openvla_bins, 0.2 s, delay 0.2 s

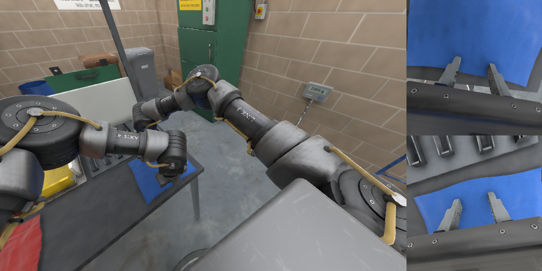R -263 87 703, -22 50 84, 78 -43 46, 50. L -142 190 593, -22 51 84, 78 -43 46, 50. Base. Head -32 43. Camera 564, 0 -73 -68

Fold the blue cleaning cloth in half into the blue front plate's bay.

128 130 130 128 128 128 116 128 131 131 128 128 128 116 128 128 128 128 128
